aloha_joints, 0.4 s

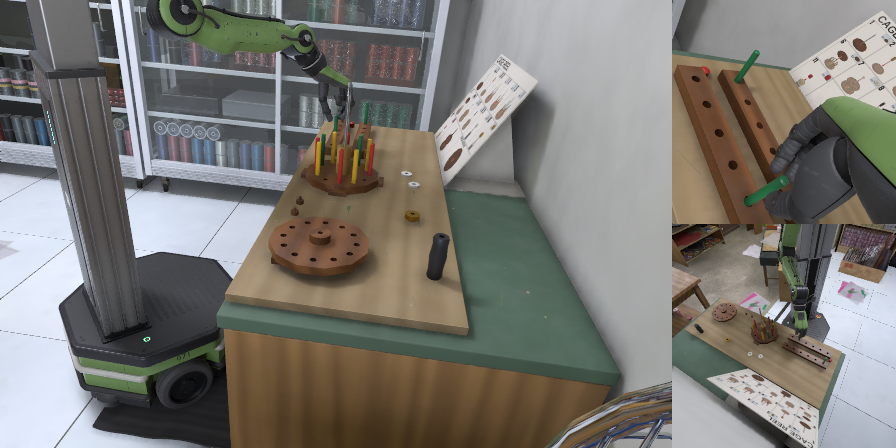R joints -6 13 92 -46 12, 459 -269 843, 6 -10 -99, 99 -13 7, 17, tips 15 31 124, 24 63 125, 6 63 125, -10 41 66. Torso joints 872. Base. Camera -275 -1229 1169, 55 69 -48, 80 -59 7
[-0.113, 0.229, 1.604, -0.797, 0.217, 0.18, 0.015, 0.031, 0.124, 0.024, 0.063, 0.125, 0.006, 0.063, 0.125, -0.010, 0.041, 0.066, 0.872, 0.000, 0.000, 0.000]

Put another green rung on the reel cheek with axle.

[-0.113, 0.229, 1.605, -0.797, 0.218, 0.05, 0.015, 0.038, 0.124, 0.024, 0.055, 0.126, 0.006, 0.056, 0.125, -0.010, 0.041, 0.065, 0.872, 0.000, 0.000, 0.000]
